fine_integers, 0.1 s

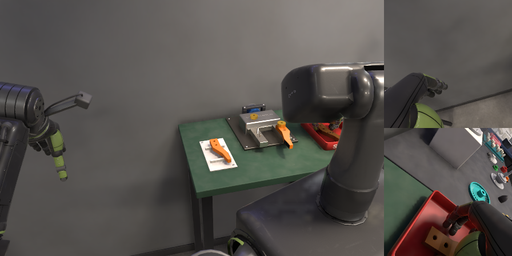R 391 -473 23, -3 3 -100, -35 -94 -1, 42, tips 15 19 124, 24 79 125, 7 74 125, -10 40 63, -22 40 57. L 450 382 183, 0 0 -100, -100 0 0, 96, tips 15 12 123, 21 -106 124, 4 -106 125, -13 -107 122, -28 -104 102. Base. Camera -126 307 545, 77 -36 -52, -46 -89 -6
39097,-47299,2309,-30689,5602,593,4200,1490,1942,12422,2392,7898,12503,663,7387,12544,-1003,4014,6301,-2184,3974,5659,44977,38155,18259,22201,-22190,-1,9600,1505,1202,12308,2108,-10567,12423,401,-10620,12530,-1251,-10690,12154,-2811,-10437,10222,0,0,0

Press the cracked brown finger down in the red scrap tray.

39125,-47287,5298,-30757,5613,356,4104,1490,1954,12423,2392,7498,12503,663,7403,12549,-1003,4013,6444,-2189,3968,5830,44990,38128,18273,22191,-22181,13,9600,1506,1202,12308,2108,-10567,12423,401,-10620,12530,-1251,-10690,12154,-2811,-10437,10222,6,-6,4
